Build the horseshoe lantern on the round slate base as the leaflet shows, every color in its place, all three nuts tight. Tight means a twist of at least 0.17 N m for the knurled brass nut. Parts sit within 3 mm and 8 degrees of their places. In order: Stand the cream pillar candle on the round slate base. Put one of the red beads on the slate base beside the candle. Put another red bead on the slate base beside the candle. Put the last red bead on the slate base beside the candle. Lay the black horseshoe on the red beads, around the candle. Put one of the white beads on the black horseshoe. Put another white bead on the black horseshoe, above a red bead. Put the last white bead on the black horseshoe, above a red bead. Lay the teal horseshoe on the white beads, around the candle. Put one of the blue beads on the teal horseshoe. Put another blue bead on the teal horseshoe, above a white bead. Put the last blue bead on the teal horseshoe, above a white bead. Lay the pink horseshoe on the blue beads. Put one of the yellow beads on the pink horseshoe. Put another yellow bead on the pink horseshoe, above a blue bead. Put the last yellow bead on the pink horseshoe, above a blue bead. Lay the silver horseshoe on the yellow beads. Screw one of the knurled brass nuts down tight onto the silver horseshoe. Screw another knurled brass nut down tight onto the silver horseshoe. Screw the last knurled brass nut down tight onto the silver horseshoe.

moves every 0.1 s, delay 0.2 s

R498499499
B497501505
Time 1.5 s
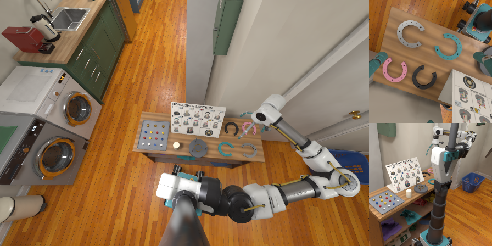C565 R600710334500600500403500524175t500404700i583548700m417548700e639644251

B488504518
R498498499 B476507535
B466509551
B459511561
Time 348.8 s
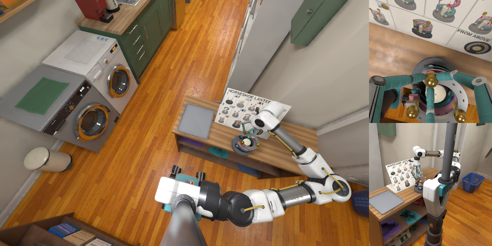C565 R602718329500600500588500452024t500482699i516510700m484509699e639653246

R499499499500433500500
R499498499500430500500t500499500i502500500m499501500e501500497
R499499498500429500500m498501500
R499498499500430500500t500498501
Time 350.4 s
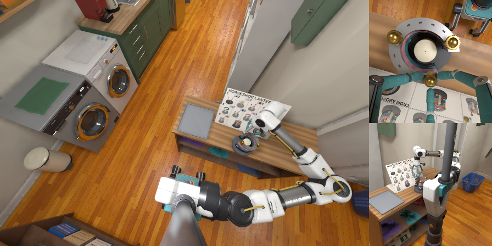C565 R602718329500600500407500537030t500478700i518511700m481511699e640654245

R498498500500430500500
R498498499500429500500
R498499499500429500500
R499499500500429500500e501500497
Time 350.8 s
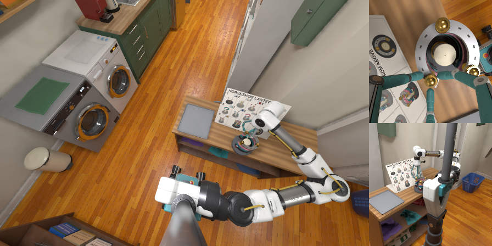C565 R602718329500600500411500454030t500478700i518511700m481511699e640655246

R499498500501430500500
R498498499501430500500
R498499498500429500500
R498500499500433500500
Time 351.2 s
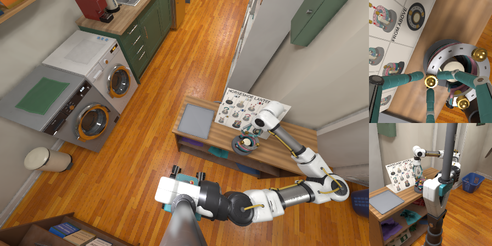C565 R602718329500600500477500403030t500478700i518511700m481511699e640655246

R498499500500453500500
R498499499500476500500
hold
hold
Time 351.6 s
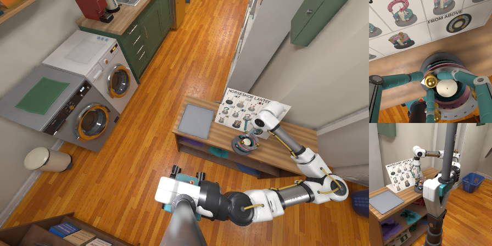C565 R602718329500600500546500411030t500478700i518511700m481511699e640656246

hold
Rt500503500i497498500m502499500
Rt500506500i495497500m504498500
Rm504498500
Rt500502499i497498499m503499499
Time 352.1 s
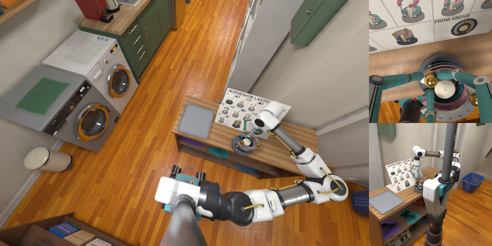C565 R602719329500600500549500413027t500480700i517510700m482510699e640656246

R499498500500504500500t500505498i492495497m507496498
R499498500500523500500t500502499i495497498m504498499e501497497
R499498500500545500500t500503499i494497498m505497498
R499498499500561499500t500503499i493497498m505496498
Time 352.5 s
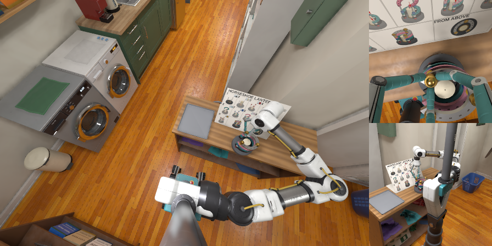C565 R602719329500600499546500411021t500484699i515508699m485509699e640655246

R499498499500567499500
R499498499500569499500m505495498e501498496
R499498499500569500500t500505498i492497497m506495497
R499498499500569500500i490497497m507494497
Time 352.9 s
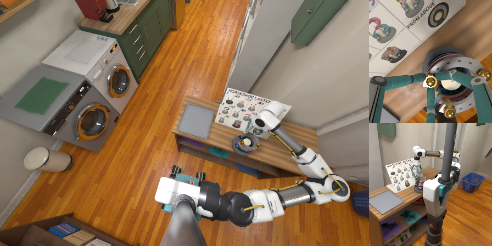C565 R602718329500600500477500403021t500484699i515508699m485509699e639654246

R499498499500569500500t500506498m508494497
R499498499500570499500
R499498499500570499500e501498497
R499498499500569499500
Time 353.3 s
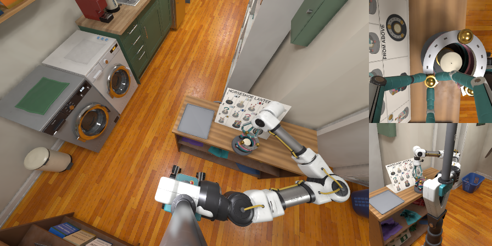C565 R602718329500600500412499452020t500484698i514508699m485509699e640655246

R499498498500569500500
R498498498500569500500
R498498498500569500500
R498498499500569500500e500498499
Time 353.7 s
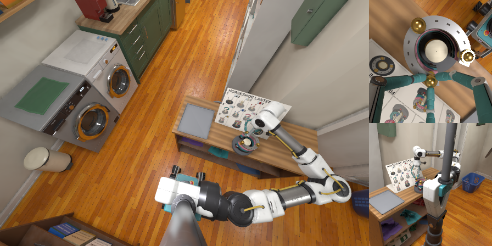C565 R602718328500600500406500533020t500485698i514508699m485509699e640654245

R498498499500569500500
R498498499500570500500
R498498499500570500500
R498498499500569499500e501498497
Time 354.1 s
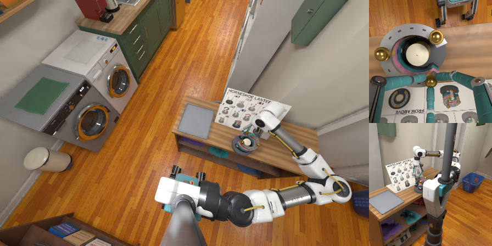C565 R602718328500600500461500592020t500485698i514508699m485509699e640653245

R498498499500569499500
R498498499500569500500
R498498499500569500500
R498497499501569500500
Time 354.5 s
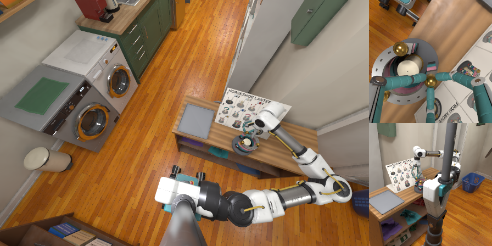C565 R602718328500600500543500590020t500485698i514508699m485509699e640653245

R498497500500569499500e501498498
R498498500500570500500t500504499i490496496m508493497
R498498500500570500500
R498498500500569500500
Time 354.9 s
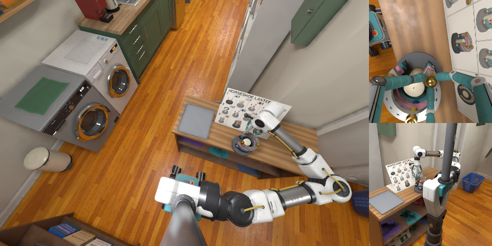C565 R602718328500600500596500529020t500485698i514508699m485509699e639652246

R498497499500565499500
R498497499500546499500
Rt500503499i492497497m507495497
R498497499501508500500t500502500i494498498m505496498
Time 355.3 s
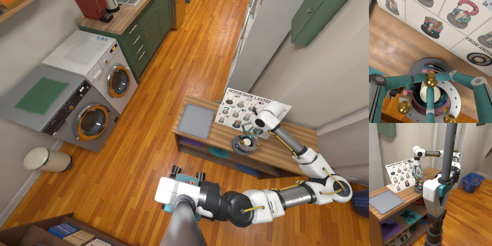C565 R602718329500600499587500450020t500484699i514508699m485508699e639653246

hold
hold
R498498500500496500500t500502499i495498498m504497498e500497499
R498498500500491500500t500501500i498499500m501499500
